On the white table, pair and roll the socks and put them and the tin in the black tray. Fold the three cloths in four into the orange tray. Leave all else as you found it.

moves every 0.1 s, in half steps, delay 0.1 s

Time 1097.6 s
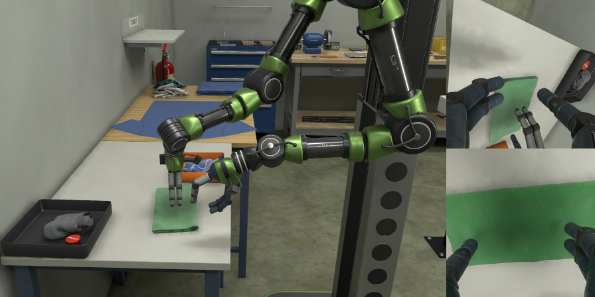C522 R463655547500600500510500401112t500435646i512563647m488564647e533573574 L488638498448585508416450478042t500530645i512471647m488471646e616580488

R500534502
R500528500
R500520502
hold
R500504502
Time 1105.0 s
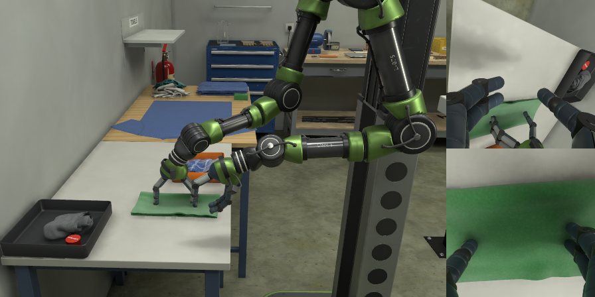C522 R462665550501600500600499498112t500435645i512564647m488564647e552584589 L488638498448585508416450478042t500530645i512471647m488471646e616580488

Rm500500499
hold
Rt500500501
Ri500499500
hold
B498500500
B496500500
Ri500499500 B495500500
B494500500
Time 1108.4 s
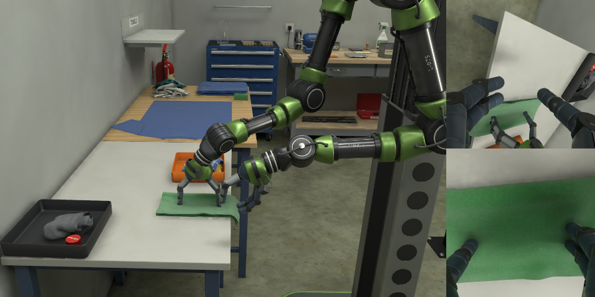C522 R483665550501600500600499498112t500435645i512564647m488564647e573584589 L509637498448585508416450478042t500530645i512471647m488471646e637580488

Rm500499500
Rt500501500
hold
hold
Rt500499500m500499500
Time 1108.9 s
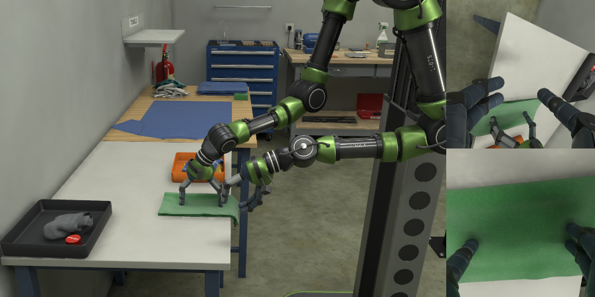C522 R483665550501600500600499498111t500436646i512564646m488565646e573585589 L509638498448585508416450478042t500530645i512471647m488471646e637580488

hold
Rt500499500i500499501
Rt500499500
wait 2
R502500500m500499501
hold
R502498502t500508500i500492500m500490500
R500496502t500511500i500488500m500488500
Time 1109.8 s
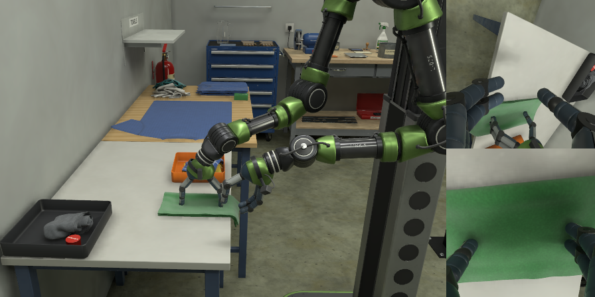C522 R484665550501600500600499498112t500435646i512564647m488564647e573585589 L509638498448585508416450478042t500530645i512471647m488471646e637580488

R500490502t500511500i500488500m500489500
R500482502500502502500t500511500i500488500m500488500
R502470504500504502500t500512500i500488500m500488500
R502460504t500511500i500488500m500488500
R502456510500508502500t500501500i500499500m500499500
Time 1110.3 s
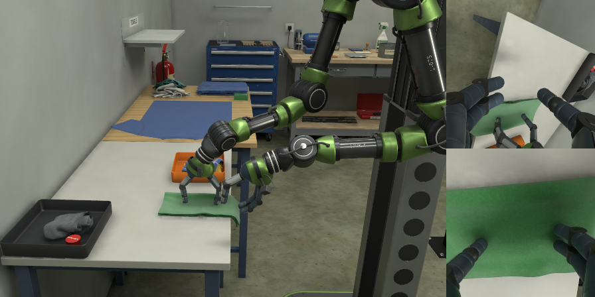C522 R484662550500600500600500497081t500450646i512548647m488548647e574585590 L509638498448585508416450478042t500530645i512471647m488471646e637580488

R502456518498512502500t500509500i500493500m500493500
R503460532498520502500t500503500i500497500m500497500
R501464546498526504500t500504500i500496500m500496500
R499470558498534506500t500506499i500495500m500495500
R499472566500538506500t500513498i500490499m500490499
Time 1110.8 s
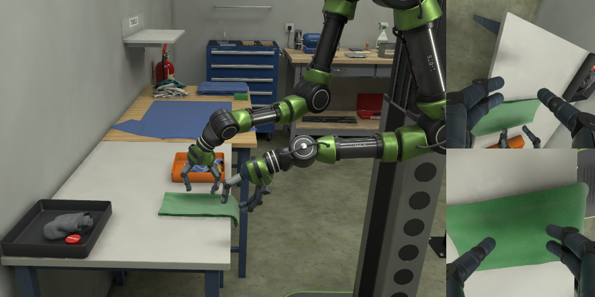C522 R484653556498600499599502485064t500459646i512540647m488540647e579586593 L509638498448585508416450478042t500530645i512471647m488471646e637580488

R499472570500542506500t500501500i500499500m500499500
R501474570498542506500t500496500i500503500m500503500
R499474572498542506500t500493501
R499474572498542508500m500503500
R499474572500542506500
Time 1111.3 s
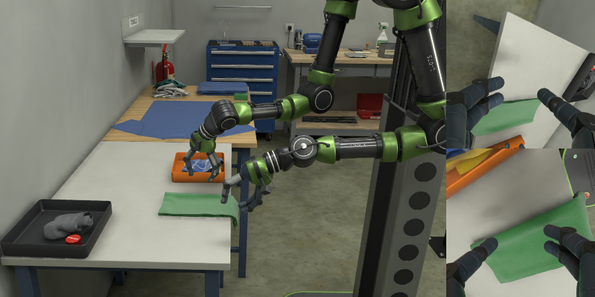C522 R483647571493600499589505456061t500461645i512538647m488538647e582587597 L509638498448585508416450478042t500530645i512471647m488471646e637580488

R501476570500542504500
R499482572500542502500
R499488572498542500500
R499494572500540498500
R497496572500540496500
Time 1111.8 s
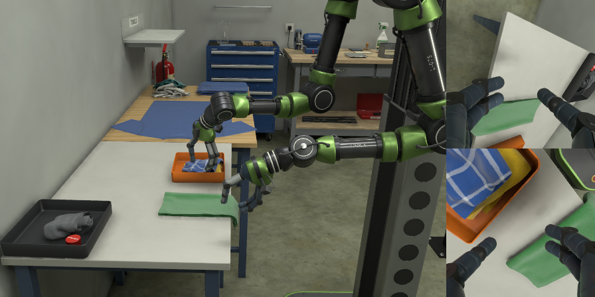C522 R482644584491600500574507433062t500460646i512539646m488539646e583588598 L509638498448585508416450478042t500530645i512471647m488471646e637580488

R497498570500540494500
R497498572498540494500
R499500572498542494500
R499500572498542494500
R497498572498540494500
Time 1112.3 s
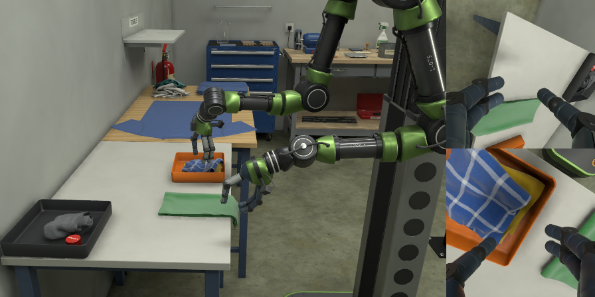C522 R481644600495600500550503414062t500460646i512539646m488539646e578587600 L509638498448585508416450478042t500530645i512471647m488471646e637580488

R497498572500540494500
R497498568500538494500
R499498560500534496500
R499498546500526496500
R501498530500518498500
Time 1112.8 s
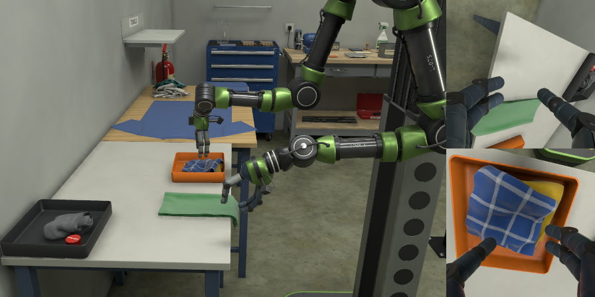C522 R480644614499600500524500403062t500460646i512539646m488539646e572585602 L509638498448585508416450478042t500530645i512471647m488471646e637580488

hold
R502498506500504500500
hold
hold
hold
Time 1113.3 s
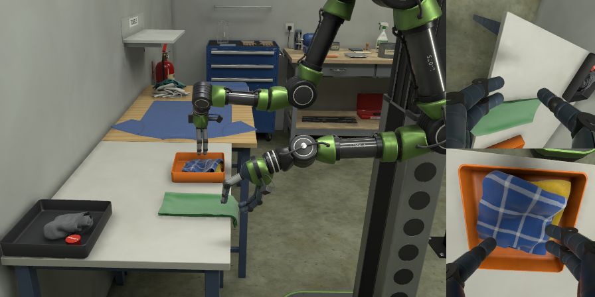C522 R480644618500600500516500401062t500460646i512539646m488539646e570584603 L509638498448585508416450478042t500530645i512471647m488471646e637580488

R502502500
R502504498500502500500
R504512496500506500500
R506520494500512500500
R508530492500516500500
R510536492500520500500
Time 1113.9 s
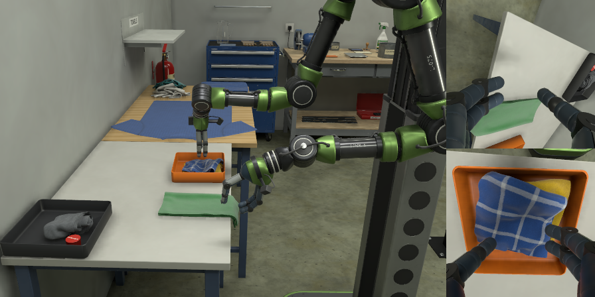C522 R481646618500600500512500401062t500460646i512539646m488539646e569584602 L509638498448585508416450478042t500530645i512471647m488471646e637580488

R512540492500520500500
R512540492500520500500
R510538494500518500500
R508534496500514500500
R508530496500512500500
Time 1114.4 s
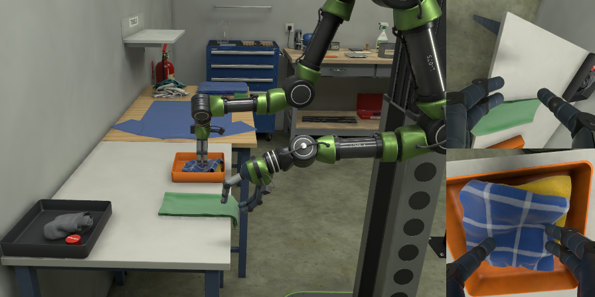C522 R483655616500600500496500400062t500460646i512539646m488539646e567584602 L509637498448585508416450478042t500530645i512471647m488471646e637580488

R510524498500510500500
R512518498
R516512498
R518508498
R520506498
